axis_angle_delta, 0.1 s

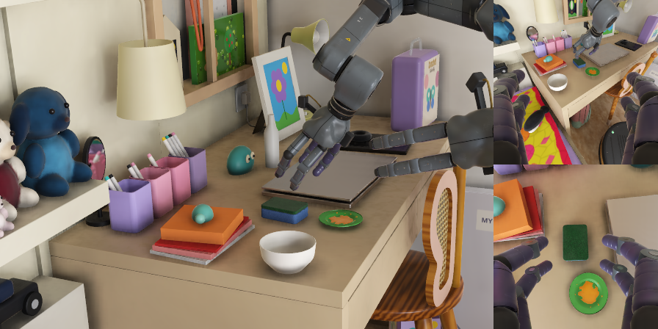R 530 -406 120, 32 -46 -83, -81 -59 1, 82, tips 22 -51 176, 22 50 176, -22 50 176, -22 -50 176. L 520 74 300, 11 -93 -36, -99 -11 -2, 151, tips 22 88 176, 22 -88 176, -22 -88 176, -22 88 176. Camera 1165 1031 649, -32 -90 -31, -94 35 -4

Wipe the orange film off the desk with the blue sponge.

right position: 0.5 -0.4 -1.2; rotation: 0.82 -0.50 -0.29 0.6; gripper: 8.2; thumb: 0.0 0.0 0.0; index: 0.0 0.1 0.0; middle: 0.0 0.1 0.0; ring: 0.0 -0.1 0.0
left position: -0.1 -0.1 0.1; rotation: -0.24 -0.61 -0.75 0.1
